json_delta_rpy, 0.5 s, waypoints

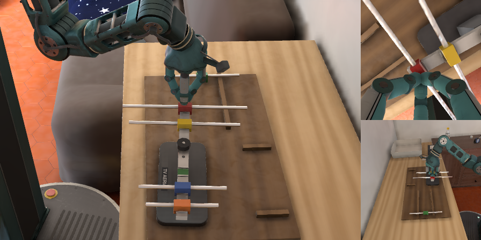R 445 -27 149, 1 -4 -100, -78 -62 2, 0, tips 0 -7 152, 6 3 153, -6 4 153. Camera 596 -924 916, -13 72 -68, 98 20 2

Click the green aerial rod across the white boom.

{"arm": {"position": {"x": 4.6, "y": 60.5, "z": 17.7}, "rotation": {"roll": -3.0, "pitch": 0.1, "yaw": 1.5}, "grip": 0.26, "thumb": {"thumb_x": 0.0, "thumb_y": -21.9, "thumb_z": 0.1}, "index": {"index_x": 19.1, "index_y": 11.0, "index_z": -1.1}, "middle": {"middle_x": -18.6, "middle_y": 10.9, "middle_z": -0.1}}}
